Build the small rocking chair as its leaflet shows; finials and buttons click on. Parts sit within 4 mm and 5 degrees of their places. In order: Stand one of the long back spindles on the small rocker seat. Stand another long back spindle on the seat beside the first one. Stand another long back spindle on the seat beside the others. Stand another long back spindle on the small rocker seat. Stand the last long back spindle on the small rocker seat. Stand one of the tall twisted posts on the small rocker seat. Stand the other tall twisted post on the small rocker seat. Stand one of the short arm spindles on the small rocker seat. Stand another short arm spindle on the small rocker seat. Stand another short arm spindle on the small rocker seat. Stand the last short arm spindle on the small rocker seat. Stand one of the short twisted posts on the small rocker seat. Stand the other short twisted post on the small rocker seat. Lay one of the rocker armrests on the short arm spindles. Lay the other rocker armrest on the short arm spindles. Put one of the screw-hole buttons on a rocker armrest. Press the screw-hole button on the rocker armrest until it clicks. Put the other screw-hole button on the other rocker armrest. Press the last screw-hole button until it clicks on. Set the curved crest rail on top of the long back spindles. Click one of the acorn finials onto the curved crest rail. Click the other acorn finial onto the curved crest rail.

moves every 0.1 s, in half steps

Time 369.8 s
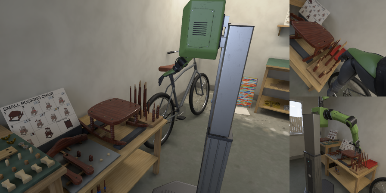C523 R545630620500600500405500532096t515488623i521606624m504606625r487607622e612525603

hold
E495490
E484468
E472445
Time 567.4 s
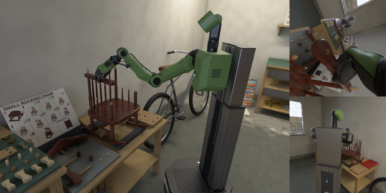C523 R430598551450582530447498415029t515523625i525566626m506567625r489544556e518603572

R502454499
R500454500
R500454500500500500500
R500454500
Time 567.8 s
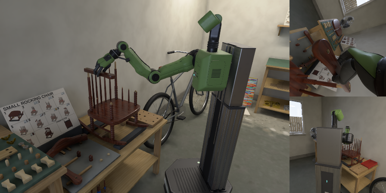C523 R430588551450581530446499416029t515523625i525566626m506567625r489544556e515596571

R500456500500500500500
R502460499
R502476499500500500500
R500490500
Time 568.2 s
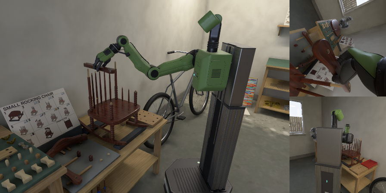C523 R430581551450581531446499416029t515523625i525566626m506567625r489544556e514590571

hold
hold
R518504515498502501500
R535510528497504499500
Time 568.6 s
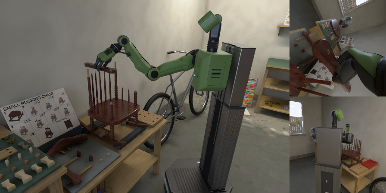C523 R432581553451581531445498416029t515523625i525566626m506567625r489544556e514592572

R544528531499504496500
R545542527501502496500
R537546515502498495500
R523536505502498495500
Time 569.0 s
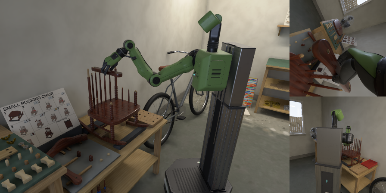C523 R441589557453583531445500416029t515523625i525566626m506567625r489544556e518603573

R510520499502498495500
R504508499
hold
hold
R500498500
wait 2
R500496500
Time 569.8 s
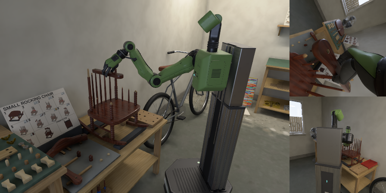C523 R441591557454583531446501416029t515523625i525566626m506567625r489544556e518605573

hold
hold
Rt504530490m499488496
hold
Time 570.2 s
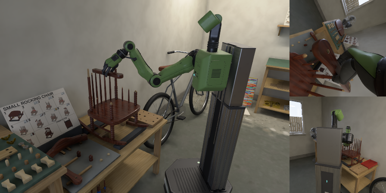C523 R441591557454583531446501416029t515523625i525566626m506567625r489544556e518604573

R497484497498502501500
R490454491497502503500
R476434481497502503500
R459430467499500503500
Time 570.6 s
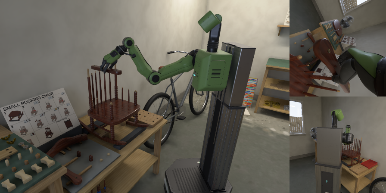C523 R439583555453583530445499417029t516523625i525566626m505567625r489544556e516597572

R453454467501498504500
R459496480
R472518493
R487514500500500500500
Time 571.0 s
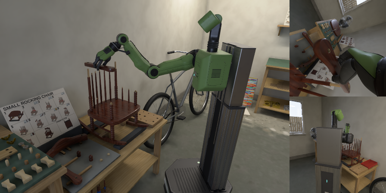C523 R430579551452582531445499416029t516523625i525566626m505567625r489544556e513588571

hold
Rt502530490m500489496
hold
hold
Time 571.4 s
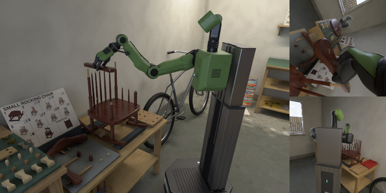C523 R430580551452582531445499416029t516523625i525566626m505567625r489544556e513589571

R502508499501498502500
R502516499
R503526501499498503500
R503534501
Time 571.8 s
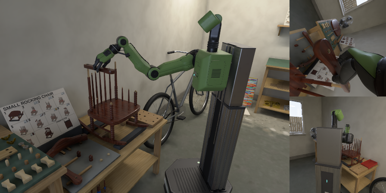C523 R430583551451582530446499416029t515523625i525566626m505567625r489544556e514592571

R500540500
R500540500498500501500
R500542500
R502542499
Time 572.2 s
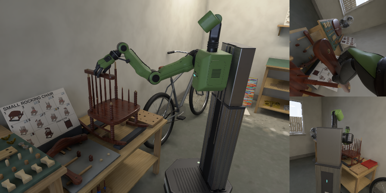C523 R430591551450582530446497416029t515523625i525566626m505567625r489544556e517600572

R500540500
R500536500
R501522502
hold
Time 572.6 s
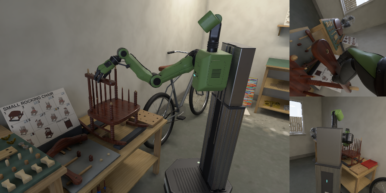C523 R430600551450582529446497416029t515523625i525566626m505567625r489544556e519605572

R502498499
hold
hold
hold
R500480500
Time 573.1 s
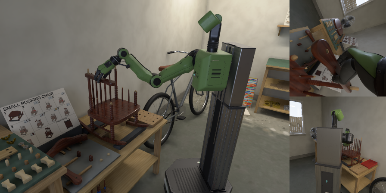C523 R430599551450582529446497416029t515523625i525566626m505567625r489544556e519605572

R500462500
R502452499
R502456499
R499454498
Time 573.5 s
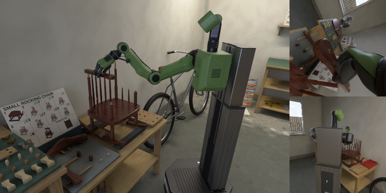C523 R430590551450581530446497416029t515523625i525566626m505567625r489544556e516599572

R500454500
R502456499501500502500
R502460499
R500476500
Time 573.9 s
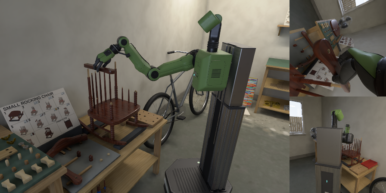C523 R430581551450581530446497416029t515523625i525566626m505567625r489544556e514592571

R500492500
hold
hold
hold
R521502512500502500500
